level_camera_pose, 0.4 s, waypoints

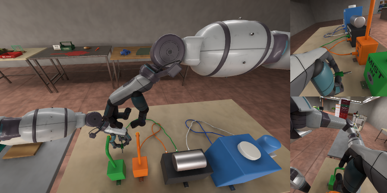R -57 292 189, 1 93 -38, -100 0 -3, 10, tips 24 37 134, 26 80 135, 9 55 93. L -141 663 293, 14 92 -37, -94 0 -35, 3, tips 24 -40 133, 27 -71 135, 9 -55 79. Base. Camera 1548, 0 65 76, 100 0 0
R486573297501593462400500497010t500500500i500500500m500500500 L465666323514592463406500465003t500500500i500500500m500500500 B500500500

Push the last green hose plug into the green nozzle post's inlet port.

Rt500499500i500501500 L461667317510591461403500475000t501495498i501506498m500499499
